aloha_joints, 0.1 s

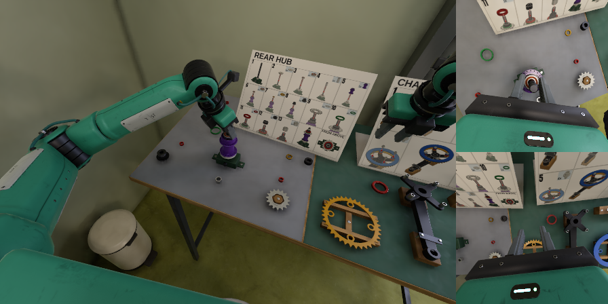R joints 79 57 -62 114 -106 100 58, 584 -302 218, 33 -4 -94, -10 -100 1, 33. L joints 67 36 -59 110 -112 90 23, 601 111 141, 29 -26 -92, -66 -75 0, 30. Torso joints 683. Base. Camera 134 16 558, 67 14 -73, 20 -98 0
[1.163, 0.636, -1.033, 1.921, -1.955, 1.574, 0.397, 0.27, 1.378, 0.987, -1.083, 1.996, -1.842, 1.746, 1.006, 0.30, 0.683, 0.000, 0.000, 0.000]

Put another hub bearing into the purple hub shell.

[1.164, 0.635, -1.032, 1.921, -1.955, 1.574, 0.397, 0.40, 1.378, 0.987, -1.083, 1.996, -1.842, 1.746, 1.006, 0.30, 0.683, 0.000, 0.000, 0.000]
